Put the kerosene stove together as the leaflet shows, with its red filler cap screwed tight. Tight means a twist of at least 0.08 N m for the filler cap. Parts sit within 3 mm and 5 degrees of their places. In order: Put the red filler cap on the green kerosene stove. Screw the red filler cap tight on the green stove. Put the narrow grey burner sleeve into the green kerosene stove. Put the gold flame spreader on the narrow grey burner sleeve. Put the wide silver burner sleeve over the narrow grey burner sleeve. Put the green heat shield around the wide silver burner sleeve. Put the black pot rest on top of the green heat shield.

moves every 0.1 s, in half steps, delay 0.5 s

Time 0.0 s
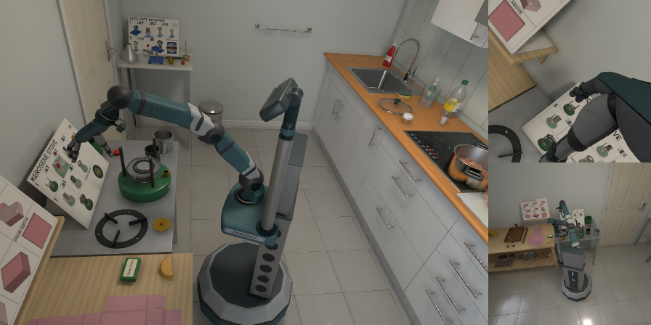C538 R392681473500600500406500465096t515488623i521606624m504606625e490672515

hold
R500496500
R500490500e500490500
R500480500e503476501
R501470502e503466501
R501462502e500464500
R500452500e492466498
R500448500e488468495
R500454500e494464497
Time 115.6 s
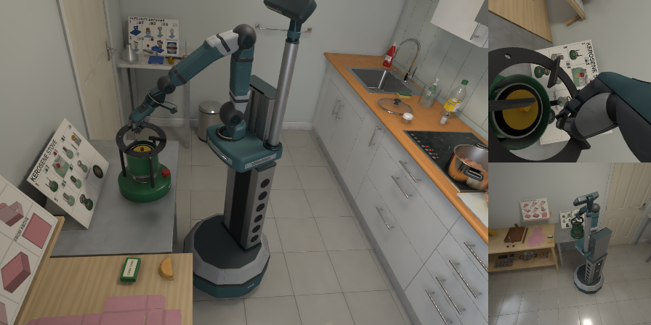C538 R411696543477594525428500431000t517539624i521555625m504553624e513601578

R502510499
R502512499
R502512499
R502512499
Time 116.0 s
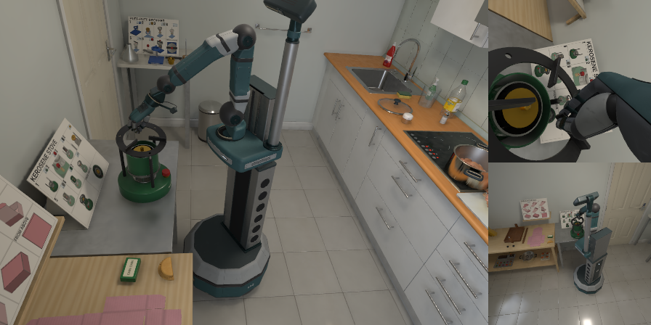C538 R411696544477594525428501431000t517539624i521555625m504553624e513601578

R500512500
R500512500
R501512497
R499510498
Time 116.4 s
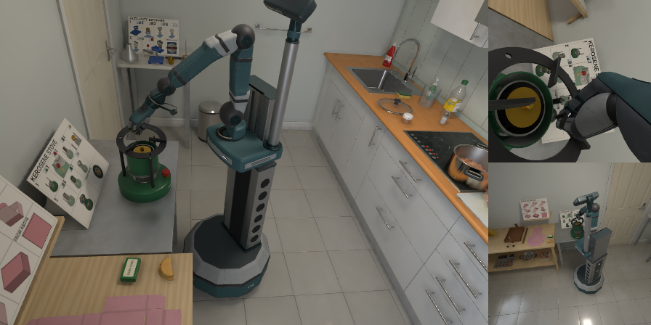C538 R411699544477594525428501431000t517539624i521555625m504553624e512601578

R496510498
R496510498
R496508498
R496508498
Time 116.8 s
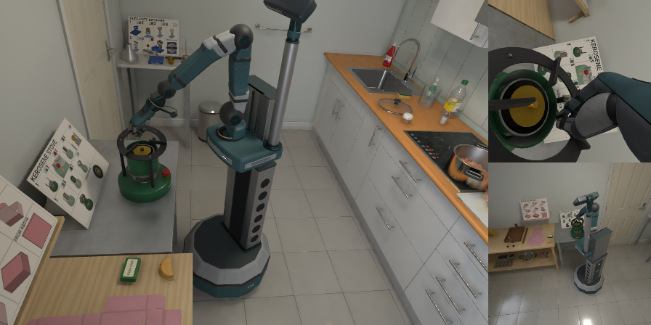C538 R411702544477594525428501431000t517539624i521555625m504553624e510600577

R495508499
R497510499
R498512501
R499512503500502500500
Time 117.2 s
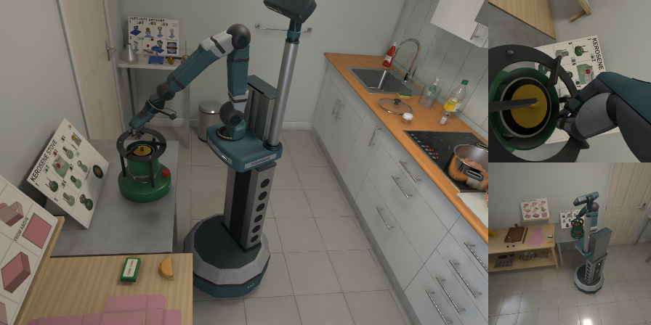C538 R410704544477594525428501431000t517539624i521554625m504553624e508600576

R499512503
R501512502
R499512503
R498510501
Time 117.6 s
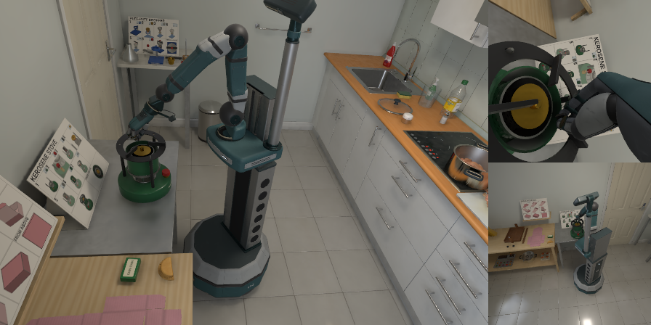C538 R409706543477594525428501431000t516539624i521554625m504553625e505600575

R500504500500500500500
hold
hold
R501500502t503517493i499489495m500495497
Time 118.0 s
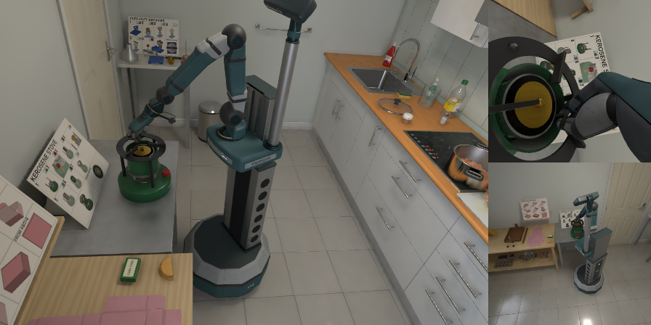C538 R409709544477594525427501431000t517539624i520554625m504553625e503601575

Rt501500500i500500501m500499500
Rt500498500i500502500m500502500
Rt500496500i501504500m500504500
Rt500490500i500512500m500510500
Rt499477500i500522499m500521500
Rt499469500i500530500m500532500
Rt499476500m500525500
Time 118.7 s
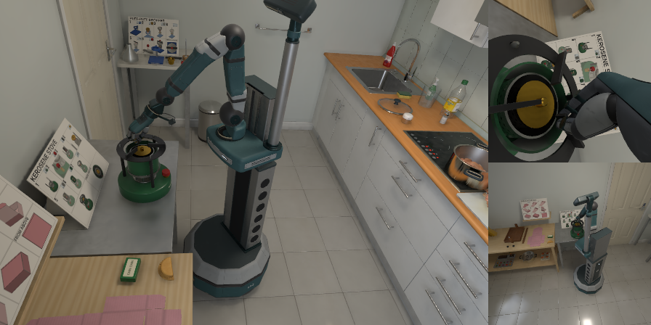C538 R409710544477594525427501431001t516538624i520555625m504554625e502601574

hold
hold
hold
hold
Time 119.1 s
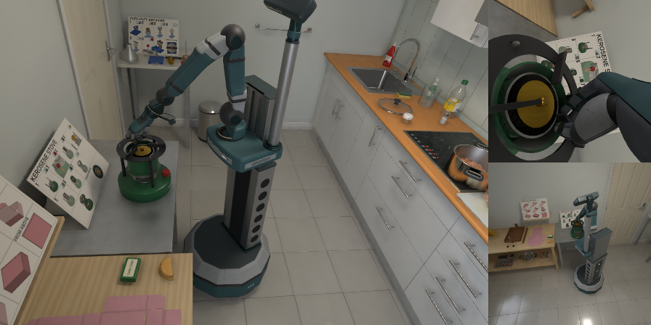C538 R409710544477594525427501431022t516528624i520566626m504564625e502601574

hold
hold
hold
R500498500
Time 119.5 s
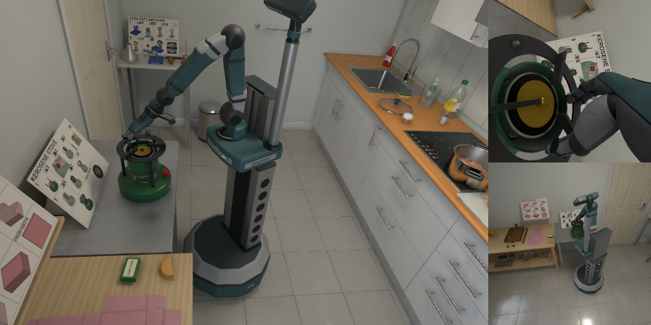C538 R409710544477594525427501431069t515504624i521589625m504589625e502601574

R500492500
R500482500
R500464500
R503440501
R512428505496504498500
R527430510494510494500
R530446513493512492500
R524466509494510494500
